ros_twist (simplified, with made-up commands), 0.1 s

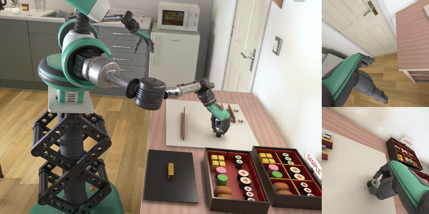R 588 -347 37, 0 0 -100, 71 -70 0, 11, tips 15 29 125, 15 66 126, 7 44 74, -9 40 66, -21 39 59. L 423 339 211, 0 0 -100, -98 -18 0, 96, tips 15 12 123, 21 -106 124, 4 -106 125, -13 -107 122, -28 -104 102. Base. Camera -73 -1354 689, 32 85 -43, 95 -32 7

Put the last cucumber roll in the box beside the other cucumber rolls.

right_twist: {linear: {x: 0.000, y: 0.000, z: 0.000}, angular: {x: 0.00, y: 0.00, z: 0.00}}
right_gripper: {position: 0.007}
right_thumb: {thumb_x: 0.010, thumb_y: 0.032, thumb_z: -0.007}
right_index: {index_x: -0.001, index_y: -0.019, index_z: -0.006}
right_middle: {middle_x: 0.000, middle_y: -0.001, middle_z: -0.020}
right_ring: {ring_x: -0.010, ring_y: 0.010, ring_z: -0.021}
right_little: {little_x: 0.000, little_y: 0.000, little_z: 0.000}
left_twist: {linear: {x: 0.000, y: 0.000, z: 0.000}, angular: {x: 0.00, y: 0.00, z: 0.00}}
left_gripper: {position: 0.096}
left_thumb: {thumb_x: 0.000, thumb_y: 0.000, thumb_z: 0.000}
left_index: {index_x: 0.000, index_y: 0.000, index_z: 0.000}
left_middle: {middle_x: 0.000, middle_y: 0.000, middle_z: 0.000}
left_ring: {ring_x: 0.000, ring_y: 0.000, ring_z: 0.000}
left_little: {little_x: 0.000, little_y: 0.000, little_z: 0.000}
cmd_vel: {linear: {x: 0.000, y: 0.000}, angular: {z: 0.00}}
